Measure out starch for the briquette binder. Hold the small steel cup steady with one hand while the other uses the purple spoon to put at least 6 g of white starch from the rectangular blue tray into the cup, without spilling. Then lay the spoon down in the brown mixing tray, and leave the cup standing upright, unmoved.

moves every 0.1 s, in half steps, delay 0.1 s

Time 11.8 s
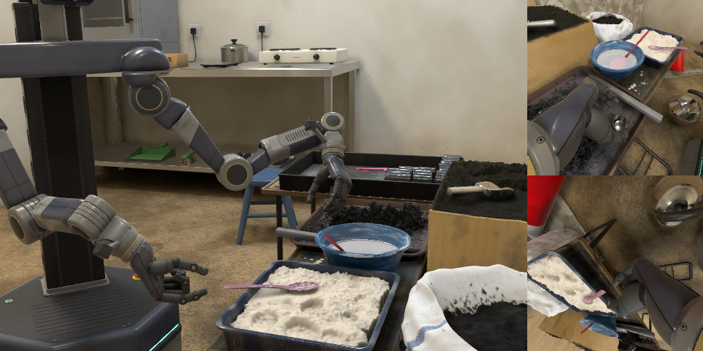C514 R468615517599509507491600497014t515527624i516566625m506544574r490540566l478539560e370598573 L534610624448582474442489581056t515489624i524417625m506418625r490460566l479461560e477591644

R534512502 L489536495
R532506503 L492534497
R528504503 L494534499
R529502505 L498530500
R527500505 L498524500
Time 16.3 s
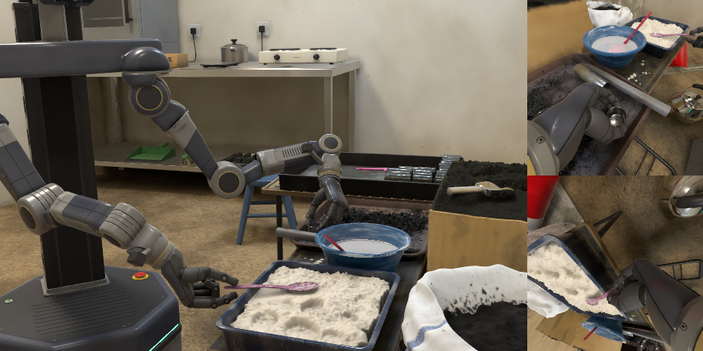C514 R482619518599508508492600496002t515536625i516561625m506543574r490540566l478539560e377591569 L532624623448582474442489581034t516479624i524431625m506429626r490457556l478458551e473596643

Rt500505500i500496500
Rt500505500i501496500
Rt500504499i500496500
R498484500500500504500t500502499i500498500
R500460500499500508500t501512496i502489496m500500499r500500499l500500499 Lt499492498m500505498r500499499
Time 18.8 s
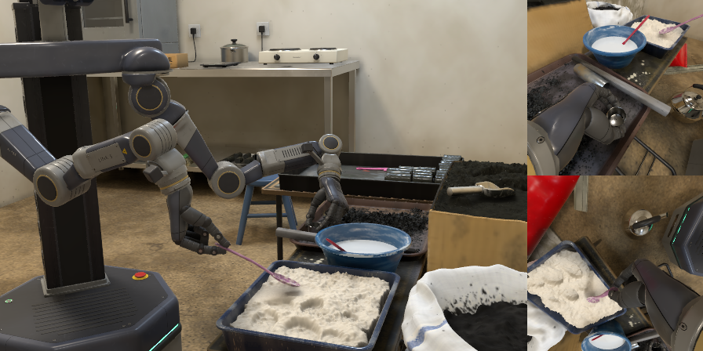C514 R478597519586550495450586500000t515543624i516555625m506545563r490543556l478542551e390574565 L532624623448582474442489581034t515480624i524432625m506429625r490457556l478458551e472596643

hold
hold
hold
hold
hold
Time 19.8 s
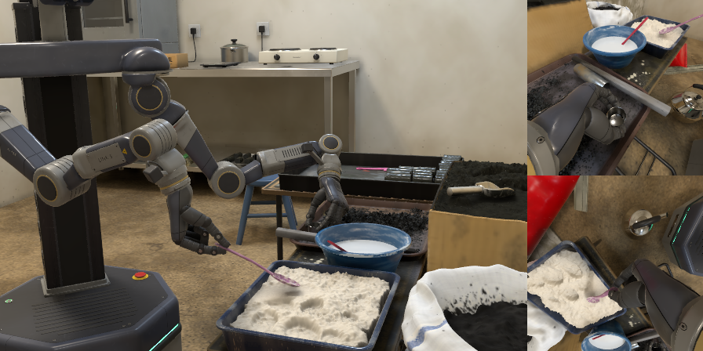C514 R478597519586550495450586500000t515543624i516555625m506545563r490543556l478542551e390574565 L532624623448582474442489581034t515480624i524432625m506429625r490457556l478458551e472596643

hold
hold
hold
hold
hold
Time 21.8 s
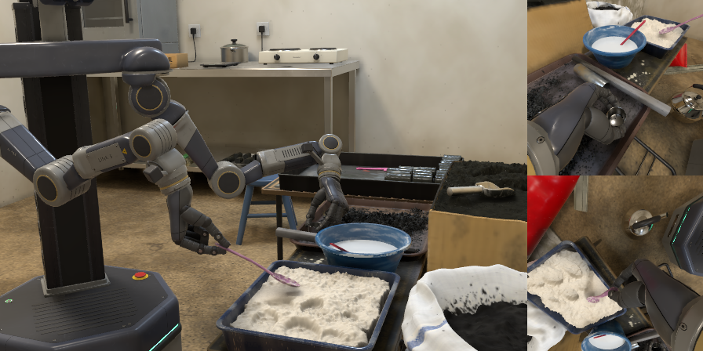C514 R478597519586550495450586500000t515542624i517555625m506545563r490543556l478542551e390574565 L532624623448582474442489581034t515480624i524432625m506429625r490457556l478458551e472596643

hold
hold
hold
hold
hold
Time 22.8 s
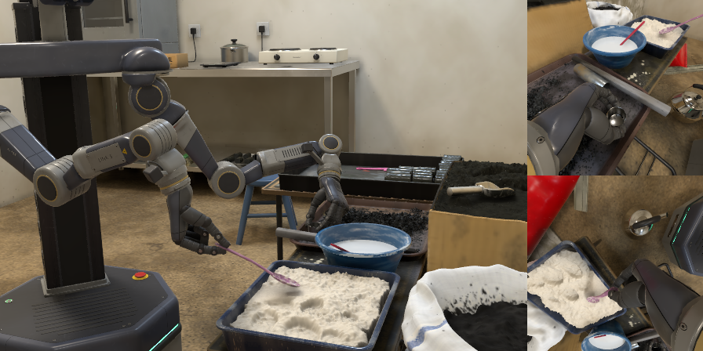C514 R478597519586550495450586500000t515542624i517555625m506545563r490543556l478542551e390574565 L532624623448582474442489581034t515480624i524432625m506429625r490457556l478458551e472596643

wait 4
R500500500
R510518503498500498500
R521536506
R527542505498502496500
R526536503497502492500
R519530504499500490500
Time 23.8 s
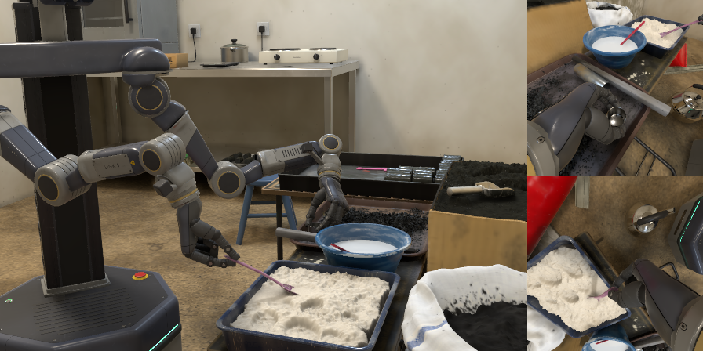C514 R483605520587548493452587499000t515542624i517555625m506545563r490543556l478542551e390574565 L532624623448582474442489581034t515480624i524432625m506429625r490457556l478458551e472596643

R512524503501500490500
R508522501501500490500
R508518501501500488500
R508514501500500486500
R508514503500500486500
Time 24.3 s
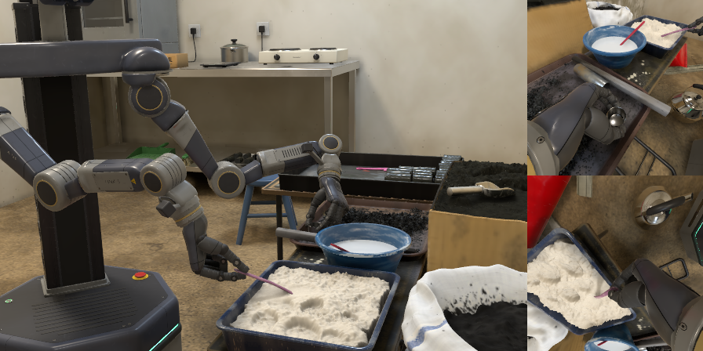C514 R487611520592539494461592499000t515542624i517555625m506545563r490543556l478542551e388578567 L532624623448582474442489581034t515480624i524432625m506429625r490457556l478458551e472596643

R506512501501500488500
R506510501501500488500
R502510500500500486500
R500510500500500484500
R498506500500500484500
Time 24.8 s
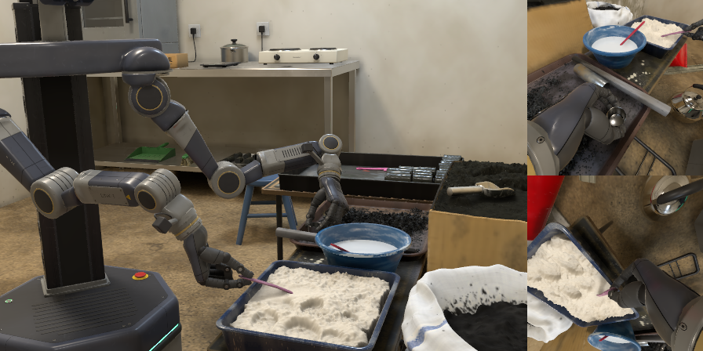C514 R489614520596528494472596499000t515542624i517555625m506545563r490543556l478542551e386582569 L532624623448582474442489581034t515480624i524432625m506429625r490457556l478458551e472596643

R496502502500500484500
R496498500500500484500 Lt500492499i499504499
R494494501500500484500
R490476499500500484500
R482458502500500484500
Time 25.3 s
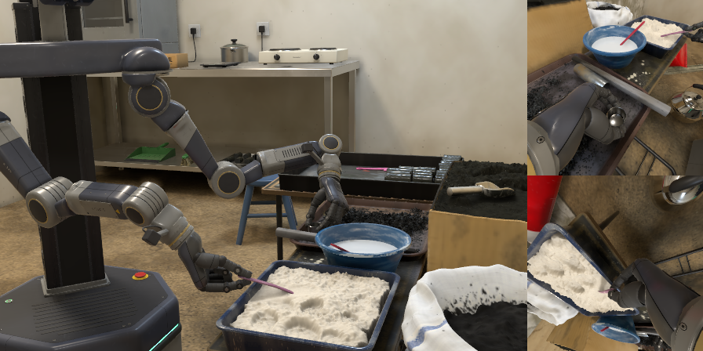C514 R488612520599512494488599499000t516542624i517554625m506545563r490543556l478542551e380589572 L532624623448582474442489581034t515480624i523432625m506429625r490457556l478458551e472596643

R468440518499496490500
R454430539500492498500
R453438564500488504500
R463452583499484508500
R486466596499480508500
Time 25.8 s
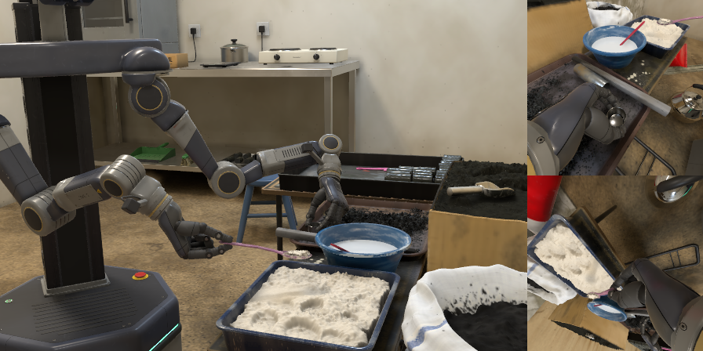C514 R479598531599510500490599499000t516542624i517554625m506545563r490543556l478542551e376595577 L532624623448582474442489581034t515480624i523432625m506429625r490457556l478458551e473596643

R507474600499478506500
R521478602499474506500
R525480600497472508500
R524484590493470511500
R523484578491466509500
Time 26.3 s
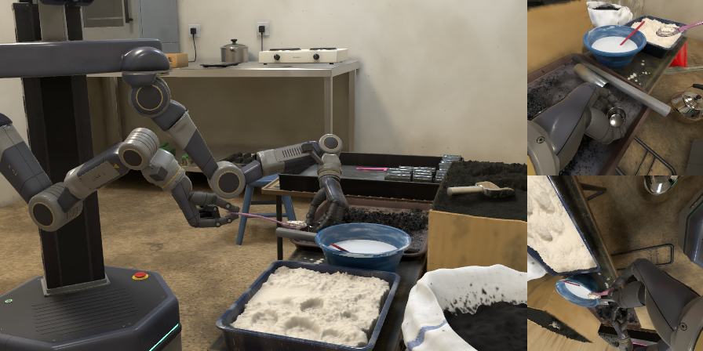C514 R483592559596518522483598493000t516542624i517554625m506545563r490543556l478542551e378594582 L532624623448582474442489581034t515480624i523432625m506429625r490457556l478458551e473596643

R525488568487466509500
R529492565485466508500
R538494568483468506500
R544500576480472504500
R553510577480476502500
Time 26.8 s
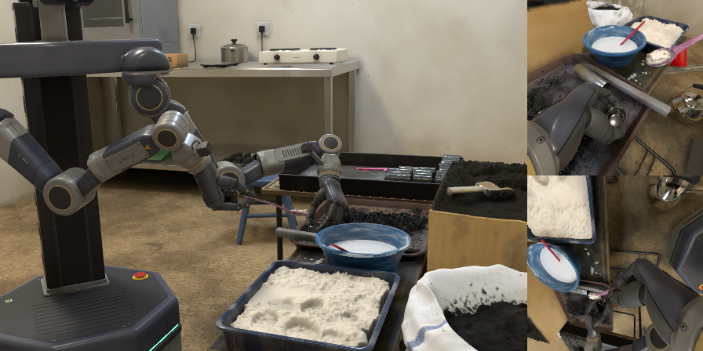C514 R492590578583530547480594474000t516542624i517554625m506545563r490543556l478542551e387585582 L532624623448582474442489581034t515480624i523432625m506429625r490457556l478458551e472596643

R554518573480478498500
R551522565484482498500
R544522552486488498500
R525512529492494497500t506528486
hold
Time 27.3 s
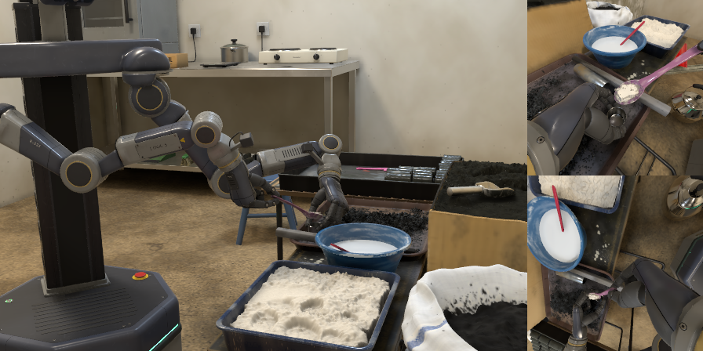C514 R505596596574539555486589456000t516542624i517554625m506545563r490543556l478542551e396574587 L532624623448582474442489581034t515480624i523432625m506429625r490457556l478458551e472596643

hold
hold
hold
hold
hold
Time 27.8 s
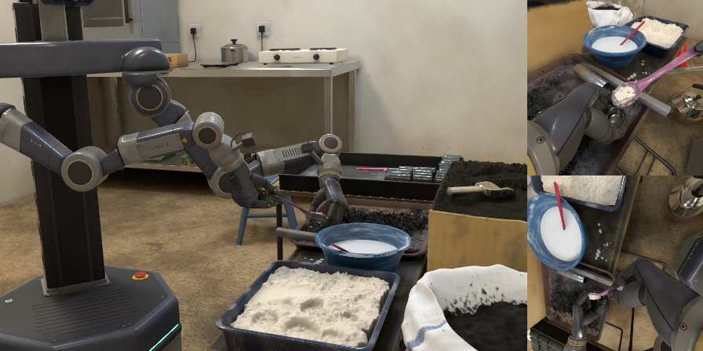C514 R506596596574538555487589456000t516542624i517554625m506545563r490543556l478542551e396573588 L532624623448582474442489581034t515480624i523432625m506429625r490457556l478458551e472596643

hold
hold
hold
hold
hold
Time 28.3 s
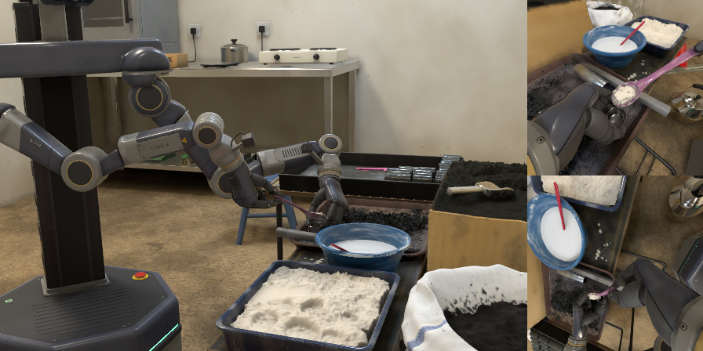C514 R506596596574538555487589456000t516542624i517554625m506545563r490543556l478542551e396573588 L532624623448582474442489581034t515480624i523432625m506429625r490457556l478458551e472596643

hold
hold
hold
hold
hold
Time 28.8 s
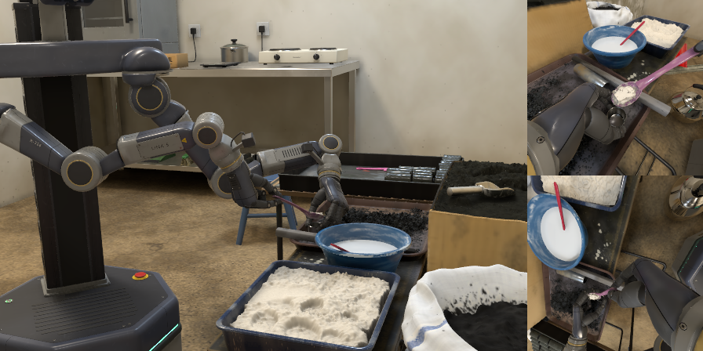C514 R506596596574538555487589456000t516542624i517554625m506545563r490543556l478542551e396573588 L532624623448582474442489581034t515480624i523432625m506429625r490457556l478458551e472596643

hold
hold
hold
hold
hold
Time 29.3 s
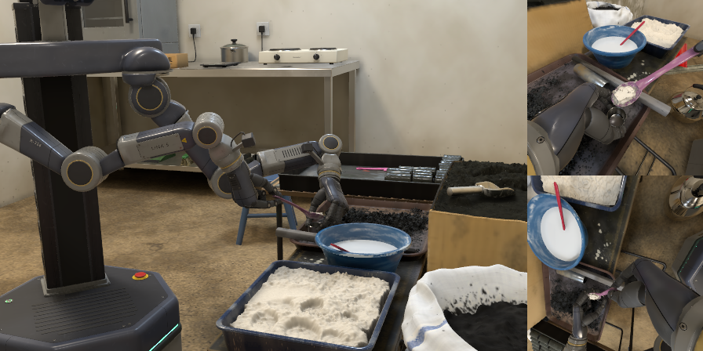C514 R506596596574538555487589456000t516542624i517554625m506545563r490543556l478542551e396573588 L532624623448582474442489581034t515480624i523432625m506429625r490457556l478458551e472596643

hold
hold
hold
hold
hold
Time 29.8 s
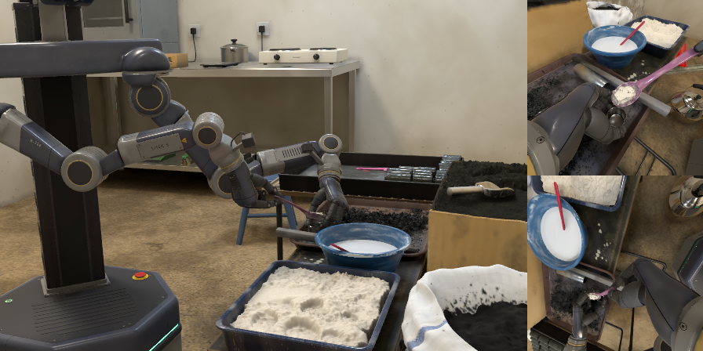C514 R506596596574538555487589456000t516542624i517554625m506545563r490543556l478542551e396573588 L532624623448582474442489581034t515480624i523432625m506429625r490457556l478458551e472596643

hold
hold
hold
hold
hold
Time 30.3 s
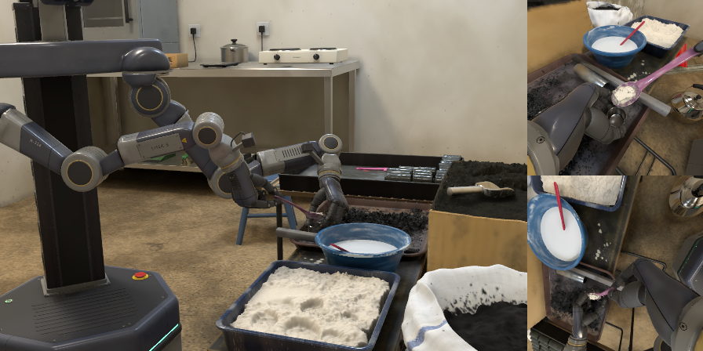C514 R506596596574538555487589456000t516542624i517554625m506545563r490543556l478542551e396573588 L532624623448582474442489581034t515480624i523432625m506429625r490457556l478458551e472596643

hold
hold
hold
hold
hold
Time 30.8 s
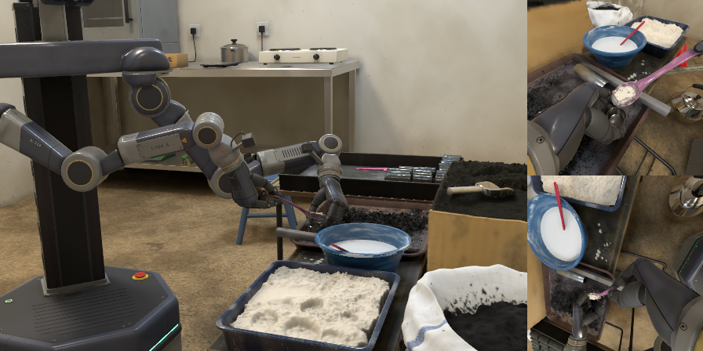C514 R506596596574538555487589456000t516542624i517554625m506545563r490543556l478542551e396573588 L532624623448582474442489581034t515480624i523432625m506429625r490457556l478458551e472596643

hold
hold
Lt499491499i500503500m501505499
hold
hold
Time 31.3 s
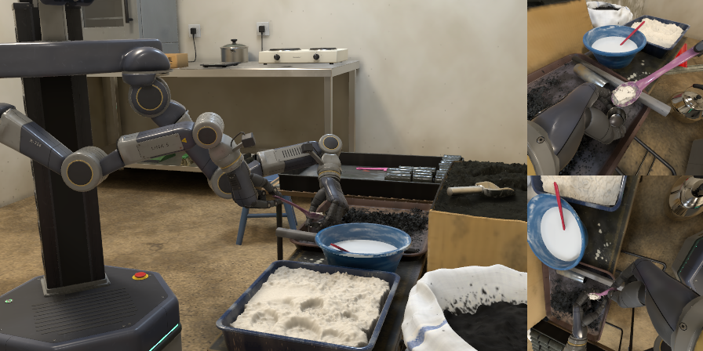C514 R506596596574538555487589456000t516542624i517554625m506545563r490543556l478542551e396573588 L532624623448582474442489581034t514480624i524432625m507429625r490457556l478458551e472596643

hold
hold
hold
hold
hold
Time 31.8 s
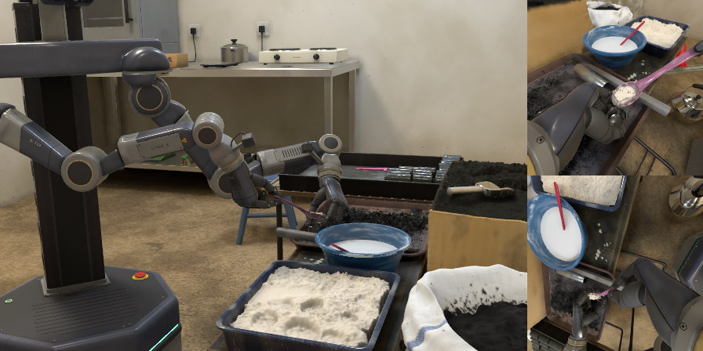C514 R506596596574538555487589456000t516542624i517554625m506545563r490543556l478542551e396573588 L532624623448582474442489581034t514480624i524432625m507429625r490457556l478458551e472596643

Lt501491498
hold
hold
hold
hold
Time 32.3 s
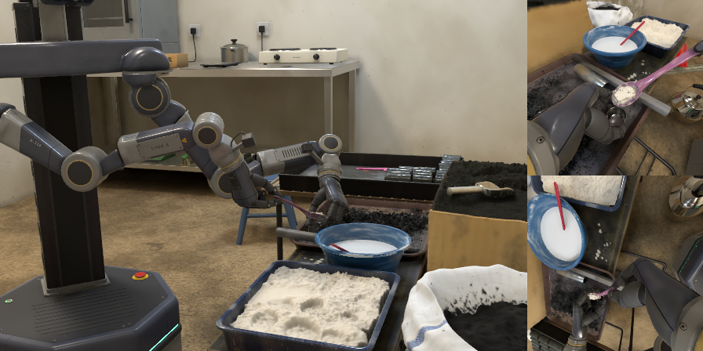C514 R506596596574538555487589456000t516542624i517554625m506545563r490543556l478542551e396573588 L532624623448582474442489581034t514480624i524432625m507429625r490457556l478458551e472596643

hold
hold
hold
Lt502492499i499503499
hold
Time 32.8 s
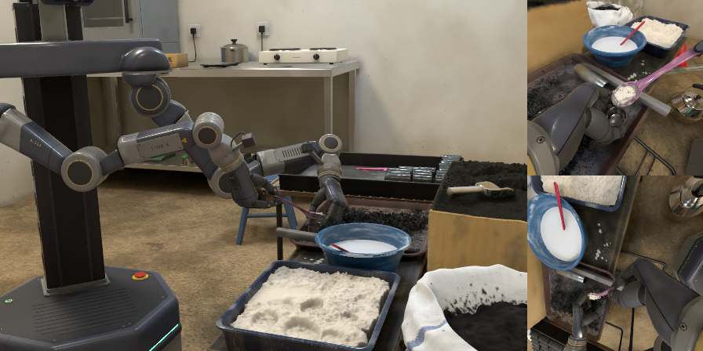C514 R506596596574538555487589456000t516542624i517554625m506545563r490543556l478542551e396573588 L532624623448582474442489581034t515480624i524432625m507429625r490457556l478458551e472596643

hold
hold
hold
Rt505528486
hold
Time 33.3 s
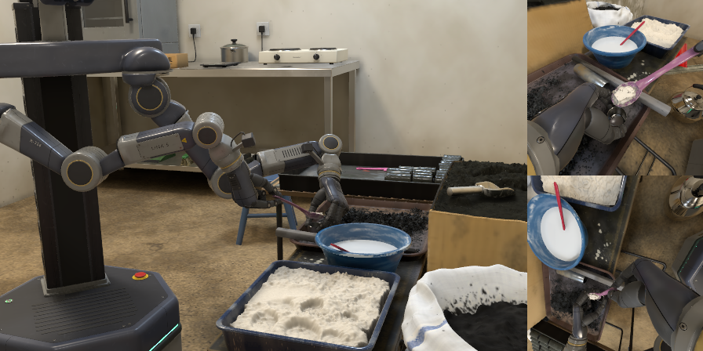C514 R506596596574538555487589456000t516542624i517554625m506545563r490543556l478542551e396573588 L532624623448582474442489581034t516480624i523432625m507429625r490457556l478458551e472596643

hold
hold
Lt499491499
hold
hold
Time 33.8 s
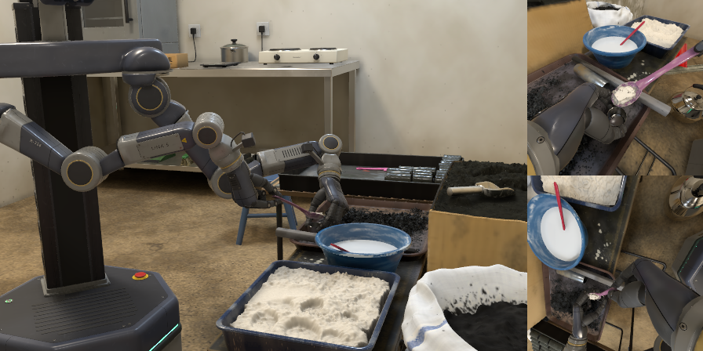C514 R506596596574538555487589456000t516542624i517554625m506545563r490543556l478542551e396573588 L532624623448582474442489581034t516480624i523432625m507429625r490457556l478458551e472596643

hold
hold
hold
hold
hold
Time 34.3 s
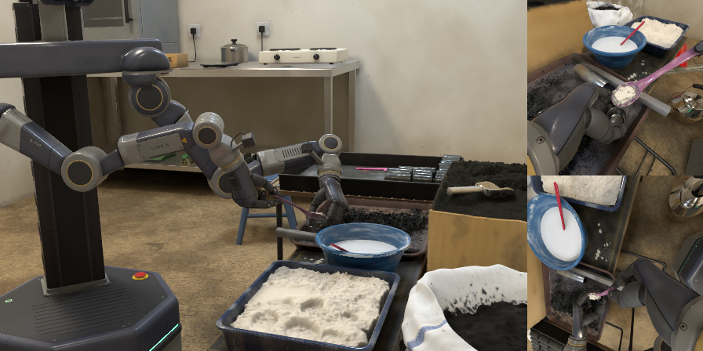C514 R506596596574538555487589456000t516542624i517554625m506545563r490543556l478542551e396573588 L532624623448582474442489581034t515480624i523432625m507429625r490457556l478458551e472596643

hold
hold
hold
hold
hold
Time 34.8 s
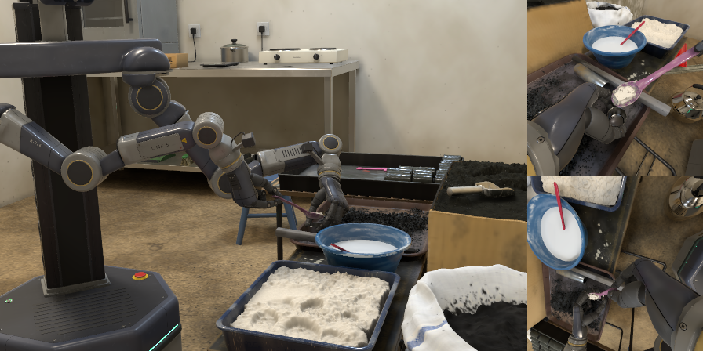C514 R506596596574538555487589456000t516542624i517554625m506545563r490543556l478542551e396573588 L532624623448582474442489581034t515480624i523432625m507429625r490457556l478458551e472596643

hold
hold
hold
hold
hold
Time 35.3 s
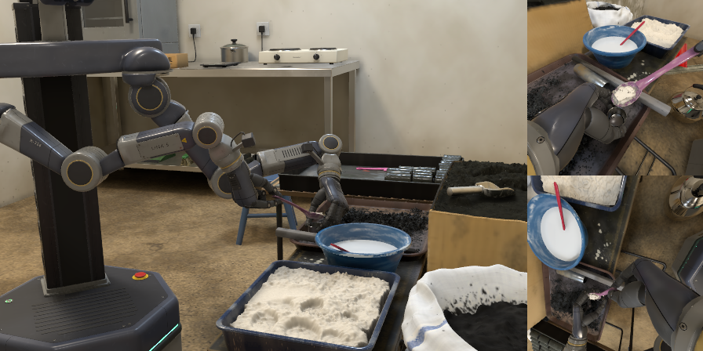C514 R506596596574538555487589456000t516542624i517554625m506545563r490543556l478542551e396573588 L532624623448582474442489581034t515480624i523432625m507429625r490457556l478458551e472596643

hold
hold
hold
hold
hold
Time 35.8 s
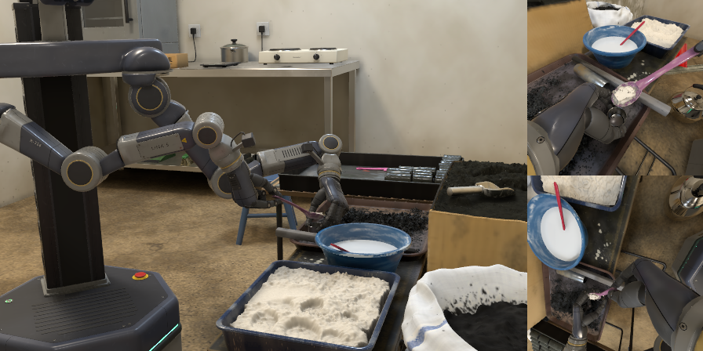C514 R506596596574538555487589456000t516542624i517554625m506545563r490543556l478542551e396573588 L532624623448582474442489581034t515480624i523432625m507429625r490457556l478458551e472596643

hold
hold
hold
hold
R503494506492496503500
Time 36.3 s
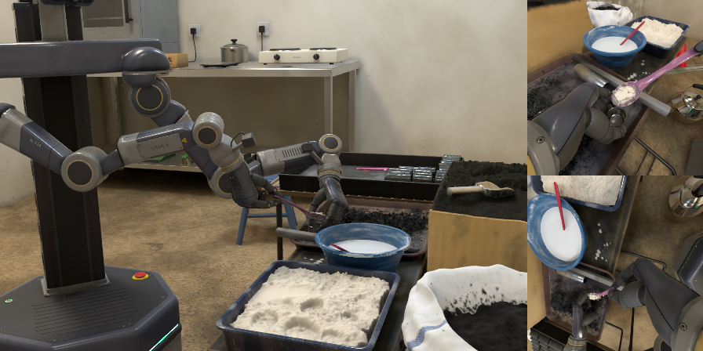C514 R506596596574538555487589456000t516542624i517554625m506545563r490543556l478542551e396573588 L532624623448582474442489581034t515480624i523432625m507429625r490457556l478458551e472596643

R505490511483492506500
R505488513481490506500
R505488513480490504500
R505488510480490502500
R505488510480490500500
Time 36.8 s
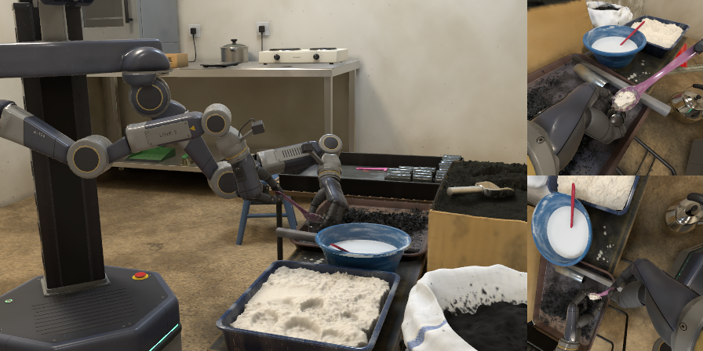C514 R508594599568551553487579441000t516542624i517554625m506545563r490543556l478542551e400565590 L532624623448582474442489581034t515480624i523432625m507429625r490457556l478458551e472596643

R505488510480490500500
R505488511480488498500
R509488509477486496500
R509488507475484497500
R509490507475482497500
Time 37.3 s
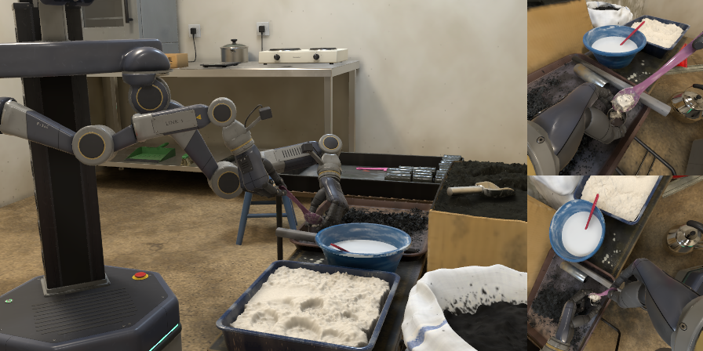C514 R510592601562560550495567426000t516542624i517554625m506545563r490543556l478542551e402560592 L532624623448582474442489581034t515480624i523432625m507429625r490457556l478458551e472596643

R509490507479482494500
R507492505481482492500
R505494506481482490500 Li500502500m499506498
R505496506483482490500
R505496506485482490500
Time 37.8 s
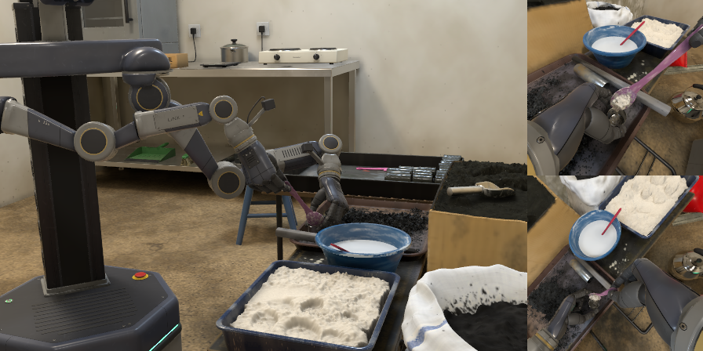C514 R512591602557566548513551415000t516542624i517554625m506545563r490543556l478542551e402559593 L532624623448582474442489581034t515480624i523431625m507429625r490457556l478458551e472596643

R502496504485482492500
R503496506487482491500
R503496506487484489500
R502498504487484489500
R502498504487482489500
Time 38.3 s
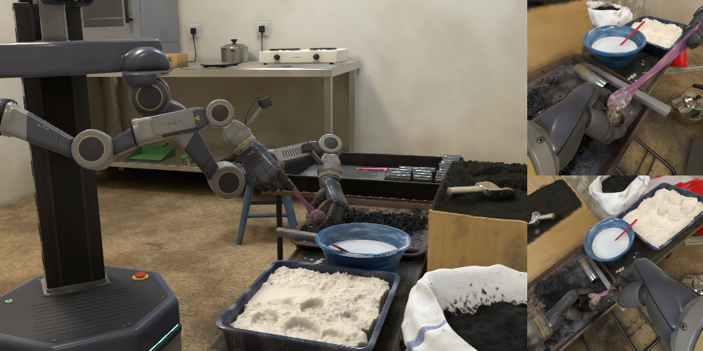C514 R513590604555568548531537412000t516542624i517554625m506545563r490543556l478542551e401563592 L532624623448582474442489581034t515480624i524431625m506429625r490457556l478458551e472596643

R500498504489482489500
R498498504489482487500
R500498502487480487500
R500500502487480487500e492516481
R500500504489480487500
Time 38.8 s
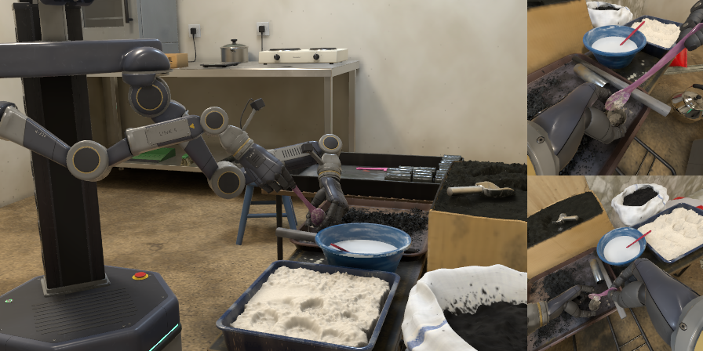C514 R514590604553569549550522416000t516542624i517554625m506545563r490543556l478542551e398569589 L532624623448582474442489581034t515480624i524431625m506429625r490457556l478458551e472596643

R498500504489480487500
R498500504489482487500
R498500504489482487500
R498500504487480487500t504528486
R498500504486478485500
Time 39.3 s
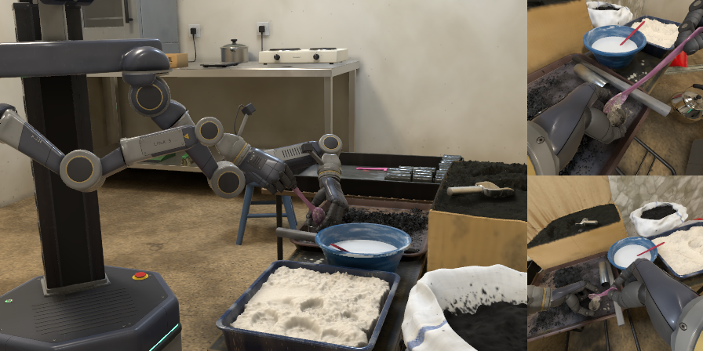C514 R514591605552569551566506425000t516542624i517554625m506545563r490543556l478542551e395574585 L532624623448582474442489581034t515480624i524431625m506430625r490457556l478458551e472596643

R496500504486478485500
R496500504486478485500
R496500504489480487500
R496500502493488493500
R498498500500498498500
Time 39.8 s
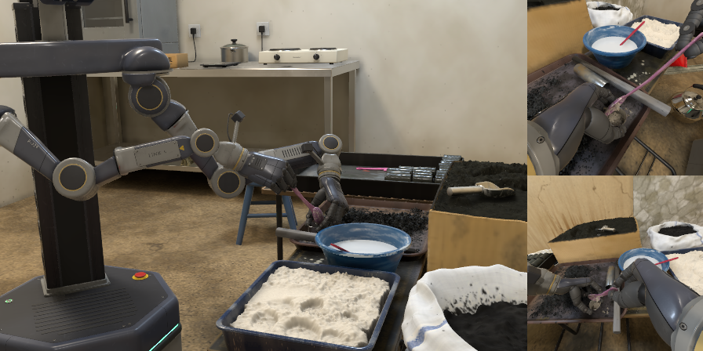C514 R514591606550569552579488440000t516542624i517554625m506545563r490543556l478542551e392579581 L532624623448582474442489581034t515480624i524431625m506430625r490457556l478458551e472596643

R493496495506508501500
R487492489514516502500
R480490486521522506500
R480488484523524508500
R480488482525524507500
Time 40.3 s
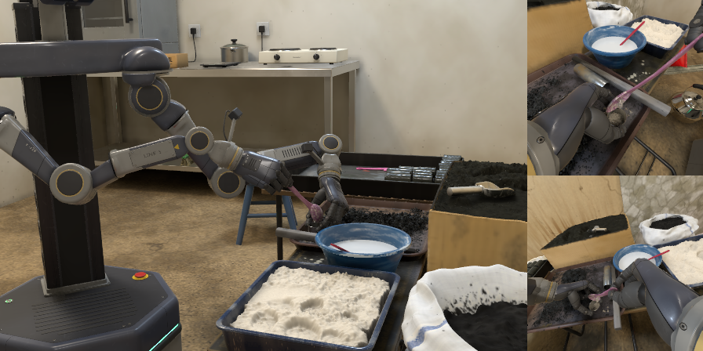C514 R511590604555564554571498430000t516542624i517554625m506545563r490543556l478542551e390581582 L532624623448582474442489581034t515480624i524431625m506430625r490457556l478458551e472596643

R478488482527526507500
R478488482527526507500
R480490484525522507500
R482490486523518506500
R487492487519516504500
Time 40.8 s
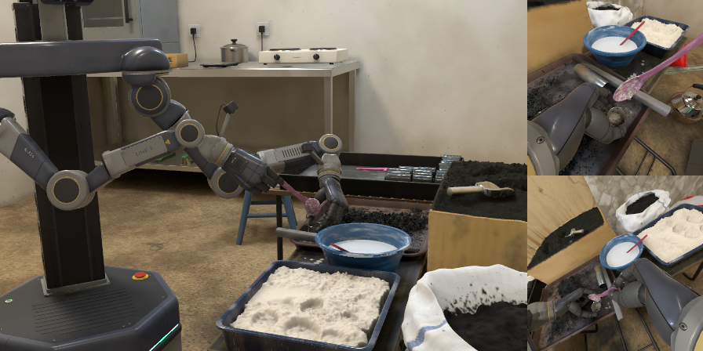C514 R506586599564553555551523417000t516542624i517554625m506545563r490543556l478542551e387585584 L532624623448582474442489581034t515480624i524431625m506430625r490457556l478458551e472596643

R491496493510510503500
hold
R498498502
hold
hold
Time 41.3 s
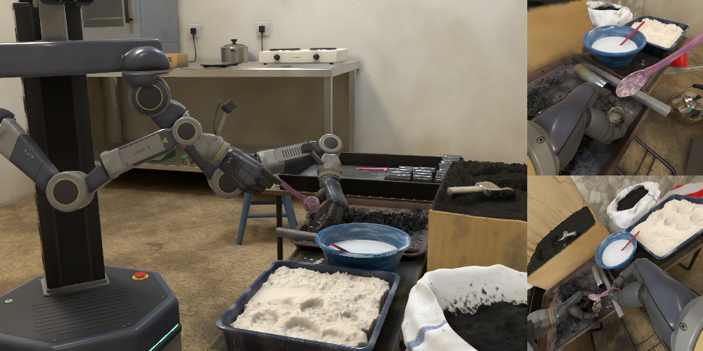C514 R505586598566552555547528416000t516542624i517554625m506545563r490543556l478542551e387585584 L532624623448582474442489581034t515480624i524431625m506430625r490457556l478458551e472596643

Lt499491499m500505499
hold
hold
hold
hold
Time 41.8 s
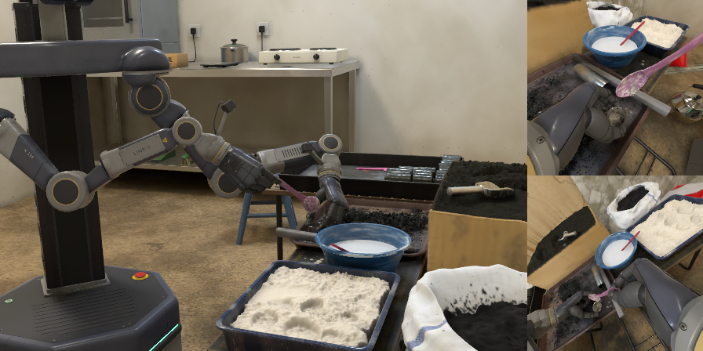C514 R505586598566552555548528416000t516542624i517554625m506545563r490543556l478542551e387585584 L532624623448582474442489581034t515480625i524431625m506429625r490457556l478458551e472596643

hold
hold
hold
hold
hold
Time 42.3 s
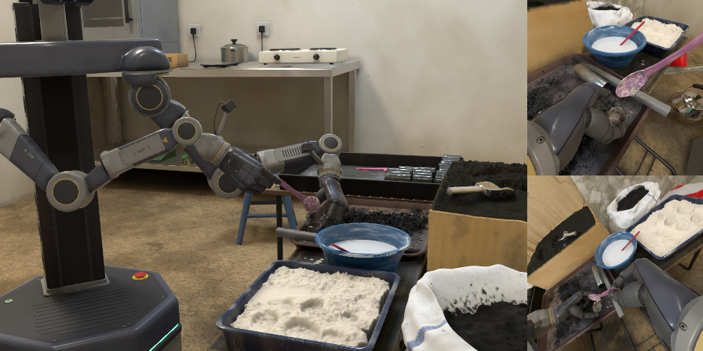C514 R505586598566552555548528416000t516542624i517554625m506545563r490543556l478542551e387585584 L532624623448582474442489581034t515480625i524431625m506429625r490457556l478458551e472596643

hold
hold
hold
hold
hold
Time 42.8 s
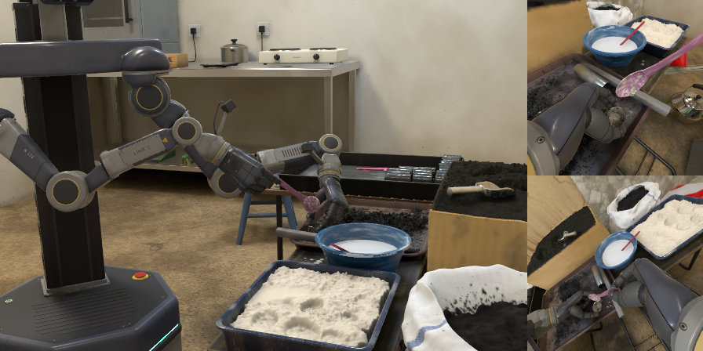C514 R505586598566552555548528416000t516542624i517554625m506545563r490543556l478542551e387585584 L532624623448582474442489581034t515480625i524431625m506429625r490457556l478458551e472596643

hold
hold
hold
hold
hold
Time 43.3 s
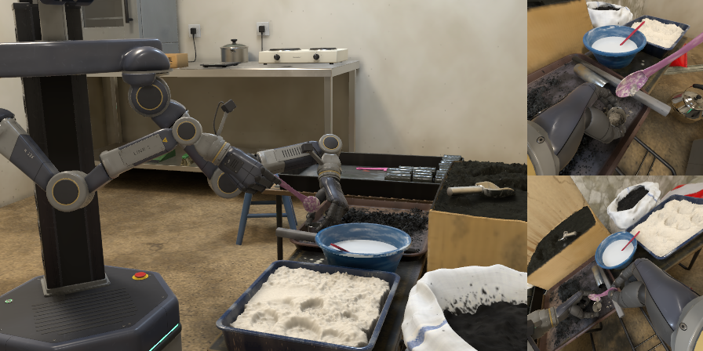C514 R505586598566552555548528416000t516542624i517554625m506545563r490543556l478542551e387585584 L532624623448582474442489581034t515480625i524431625m506429625r490457556l478458551e472596643

hold
hold
hold
hold
hold
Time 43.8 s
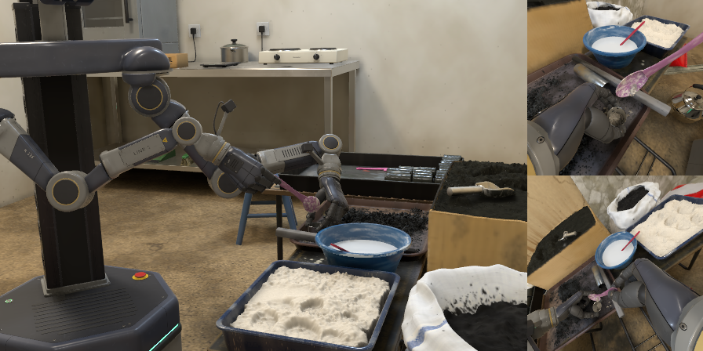C514 R505586598566552555548528416000t516542624i517554625m506545563r490543556l478542551e387585584 L532624623448582474442489581034t515480625i524431625m506429625r490457556l478458551e472596643

hold
hold
hold
hold
hold
